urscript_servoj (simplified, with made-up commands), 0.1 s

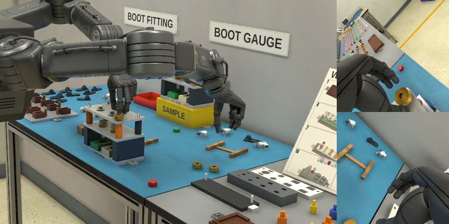R joints 112 60 -122 99 75 -45 41, 583 -300 123, 0 0 -100, 99 12 0, 42, tips 13 12 105, 20 67 105, 5 66 105, -8 33 55, -18 33 50. L joints 106 15 -102 112 103 -40 -1, 359 -119 158, 0 -1 -100, 6 100 -1, 37, tips 13 -13 105, 20 -62 105, 5 -63 105, -8 -34 53, -18 -32 50. Torso joints 653. Base. Camera -339 -1383 549, 54 80 -27, 83 -55 4
right: servoj([1.9579, 1.0496, -2.1214, 1.7365, 1.3095, -0.7917, 0.7077])
right: rq_move(122)
right: set_thumb([0.013, 0.012, 0.105])
right: set_index([0.020, 0.067, 0.105])
right: set_middle([0.005, 0.066, 0.105])
right: set_ring([-0.008, 0.033, 0.055])
right: set_little([-0.018, 0.033, 0.050])
left: servoj([1.8568, 0.2698, -1.7826, 1.9490, 1.7892, -0.6965, -0.0129])
left: rq_move(138)
left: set_thumb([0.013, -0.013, 0.105])
left: set_index([0.020, -0.062, 0.105])
left: set_middle([0.005, -0.063, 0.105])
left: set_ring([-0.008, -0.034, 0.053])
left: set_little([-0.018, -0.032, 0.050])
set_torso([0.653])
set_base([0.000, 0.000, 0.0000])

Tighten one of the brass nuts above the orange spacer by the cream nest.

right: set_index([0.020, 0.066, 0.105])
right: set_ring([-0.008, 0.034, 0.055])
left: servoj([1.8583, 0.2700, -1.7804, 1.9486, 1.7910, -0.6997, -0.0120])
left: rq_move(133)
left: set_thumb([0.013, -0.013, 0.104])
left: set_index([0.020, -0.065, 0.105])
left: set_middle([0.005, -0.065, 0.105])
left: set_ring([-0.008, -0.034, 0.054])
left: set_little([-0.017, -0.033, 0.050])
